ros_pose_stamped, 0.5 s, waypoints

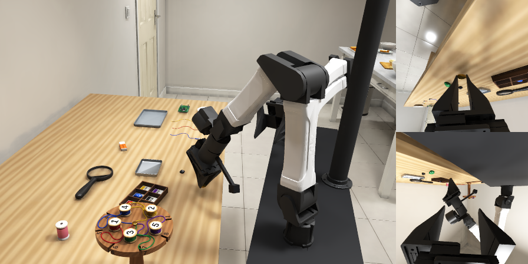R 183 -78 131, 43 86 -27, -88 47 10, 75. L 341 109 33, 43 -31 -85, 59 81 0, 19. Camera 121 993 609, 24 -88 -41, -96 -28 3
right_pose: {position: {x: 0.1827, y: -0.0780, z: 0.1306}, orientation: {x: -0.382, y: 0.699, z: 0.344, w: 0.497}}
right_gripper: {position: 0.0750}
left_pose: {position: {x: 0.3409, y: 0.1090, z: 0.0327}, orientation: {x: 0.299, y: 0.914, z: -0.085, w: 0.261}}
left_gripper: {position: 0.0189}

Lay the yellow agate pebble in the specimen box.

right_pose: {position: {x: 0.1828, y: -0.0781, z: 0.1306}, orientation: {x: -0.382, y: 0.699, z: 0.344, w: 0.497}}
left_pose: {position: {x: 0.4356, y: 0.1374, z: 0.0548}, orientation: {x: 0.164, y: 0.943, z: -0.048, w: 0.285}}
left_gripper: {position: 0.0180}
